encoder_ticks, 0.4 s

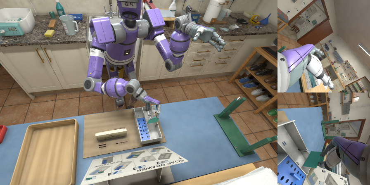R joints 61 30 -38 109 33 -57 -42, 603 -79 151, 73 -16 -67, 26 96 5, 11, tips 15 26 125, 16 60 126, 6 44 68, -10 38 60. L joints 85 4 -5 127 3 -95 99, 563 140 565, 78 -63 3, -63 -78 2, 96, tips 15 12 123, 21 -106 124, 4 -106 125, -13 -107 122. Torso joints 432. Base. Camera 897 -399 863, -54 35 -77, 46 88 7
2746,2393,1620,3288,2423,1395,1566,11,15,26,125,16,60,126,6,44,68,-10,38,60,3013,2099,1988,3493,2081,967,3173,96,15,12,123,21,-106,124,4,-106,125,-13,-107,122,432,0,0,2048

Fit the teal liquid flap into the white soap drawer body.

2731,2390,1615,3277,2413,1418,1561,0,16,38,122,17,50,123,6,44,67,-10,38,59,3013,2098,1989,3494,2082,968,3173,96,15,12,123,21,-106,124,4,-106,125,-13,-107,122,432,0,0,2048
